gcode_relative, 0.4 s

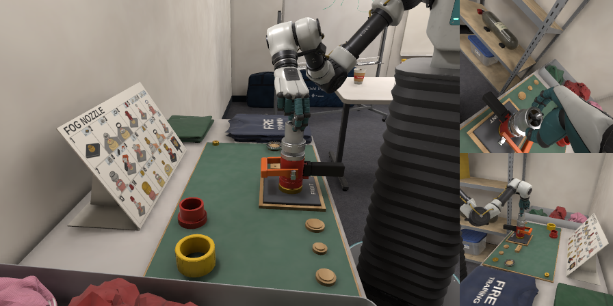R 495 -297 224, 0 0 -100, 71 71 0, 40, tips 15 18 124, 24 73 125, 6 74 125, -11 43 56, -22 42 51. Base. Camera 1201 31 490, -72 -55 -42, -60 80 -2

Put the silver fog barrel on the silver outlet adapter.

G91 G1 X1.1 Y-1.4 Z0.1 A0.2 B-0.6 C-42.0 S25.0
M100 (thumb) -0.3 3.3 -2.0
M100 (index) -0.3 -2.0 -0.2
M100 (middle) 0.0 -1.8 -1.0
